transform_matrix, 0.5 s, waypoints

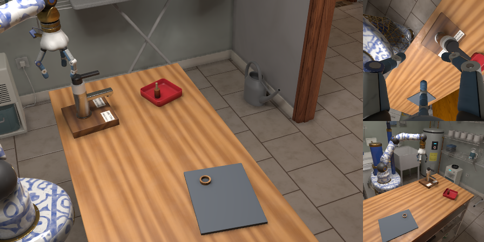R 248 397 1120, -1 -1 -100, 95 31 -1, 84, tips 0 -50 147, 43 25 147, -43 25 146. Base. Camera 401 -929 1847, 15 78 -60, 98 -21 -3
matrix: -0.313 0.950 -0.011 0.248 0.950 0.313 -0.013 0.397 -0.009 -0.015 -1.000 1.120; gripper: 0.084; thumb: 0.000 -0.050 0.147; index: 0.043 0.025 0.147; middle: -0.043 0.025 0.146
base: 0.000 0.000 0.000

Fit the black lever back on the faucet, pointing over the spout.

done
